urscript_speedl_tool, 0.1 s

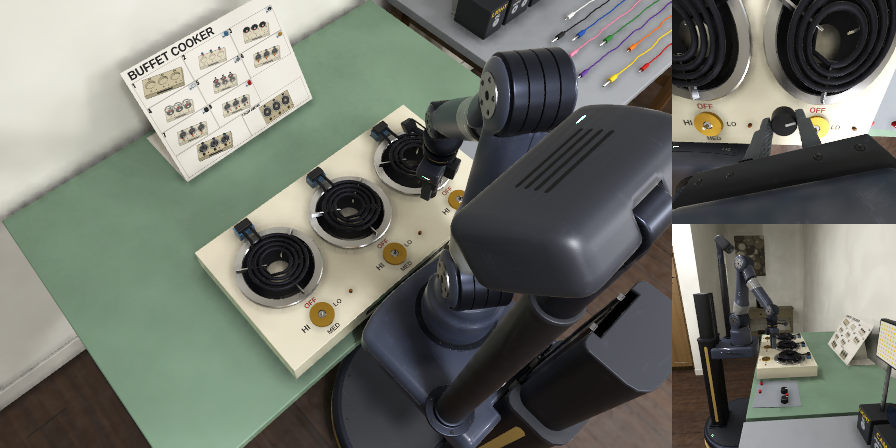R 207 974 651, 1 100 0, 49 0 87, 35. Base. Camera 1118, 0 87 50, 100 0 0

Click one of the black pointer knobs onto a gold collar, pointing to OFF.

speedl(in_tool([0.148, -0.245, 0.002, 0.01, -0.02, -1.02]), a=5)
rq_move(195)
set_base([0.000, 0.000, 0.00])
